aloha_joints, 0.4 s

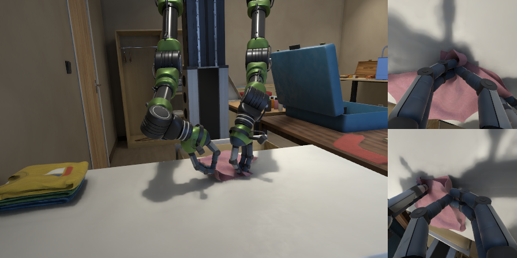R joints 22 26 43 60 -99 67, 543 -245 840, -5 44 -89, -8 -89 -44, 0, tips 0 -7 144, 12 4 145, -12 2 146. L joints -34 27 47 30 -42 132, 545 -136 817, 1 -1 -100, 42 -91 1, 0, tips 0 12 145, 12 0 146, -12 0 145. Torso joints 748. Base. Camera 1226 -517 1149, -92 30 -24, 32 95 -4
[-0.590, 0.463, 0.827, 0.531, -0.727, 2.296, 0.00, 0.000, 0.012, 0.145, 0.012, 0.000, 0.146, -0.012, 0.000, 0.145, 0.378, 0.453, 0.745, 1.046, -1.728, 1.168, 0.00, 0.000, -0.007, 0.144, 0.012, 0.004, 0.145, -0.012, 0.002, 0.146, 0.748, 0.000, 0.000, 0.000]

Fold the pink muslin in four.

[-0.589, 0.440, 0.890, 0.511, -0.762, 2.322, 0.00, 0.000, -0.011, 0.133, 0.012, 0.018, 0.136, -0.012, 0.014, 0.137, 0.379, 0.452, 0.748, 1.046, -1.729, 1.169, 0.00, 0.000, 0.014, 0.132, 0.012, -0.011, 0.137, -0.012, -0.018, 0.136, 0.748, 0.000, 0.000, 0.000]
